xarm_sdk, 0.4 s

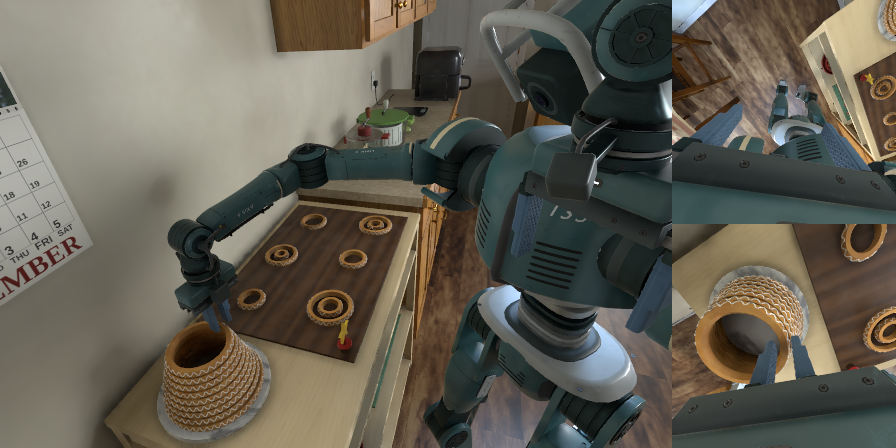R 574 -307 155, -1 0 -100, -85 -53 1, 22. L 245 154 470, 0 0 -100, 0 -100 0, 110. Base. Camera 552 310 715, -33 -78 -53, -90 43 -7
right.set_servo_cartesian([573.5, -306.6, 155.0, 179.4, 0.2, -57.8])
right.set_gripper_position(167)
left.set_servo_cartesian([245.0, 153.8, 470.4, 179.9, 0.0, 0.1])
left.set_gripper_position(850)
base.move(0.0, 0.0, 0.0)

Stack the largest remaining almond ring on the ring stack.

right.set_servo_cartesian([506.4, -325.3, 166.1, 179.7, 0.5, -57.7])
left.set_servo_cartesian([244.7, 153.7, 470.4, 179.9, -0.1, 0.1])
